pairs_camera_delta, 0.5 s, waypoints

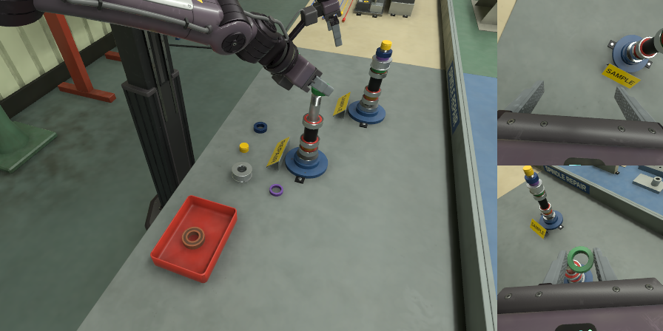R 157 -177 711, 71 22 67, 41 64 -65, 40. L 279 -429 1063, 36 65 67, 2 71 -70, 110. Base. Camera 1477, -1 -70 -71

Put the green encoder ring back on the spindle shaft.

R: position x=+1 y=-17 z=+27 rotation rx=+0.1 ry=+0.0 rz=-0.1 grip=-9 | L: position x=+1 y=+0 z=+0 rotation rx=+0.0 ry=+0.0 rz=+0.1 | base forward=+0 left=+0 turn_left=+0.0
